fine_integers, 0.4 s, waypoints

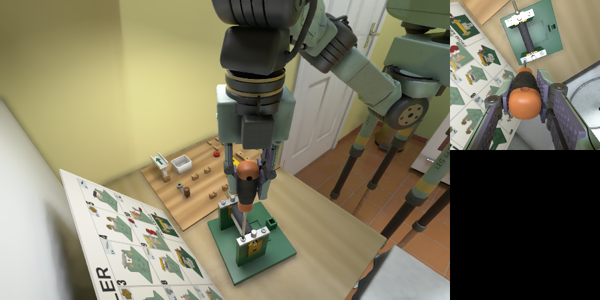R 797 204 286, 0 0 -100, -97 25 0, 31. Base. Camera 895 415 532, -22 -75 -62, -96 30 -1
79667,20420,28595,-19228,24824,63,3097,0,0,0

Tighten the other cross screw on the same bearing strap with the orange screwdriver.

79611,20496,28941,-26059,17544,84,15,3,-21,0
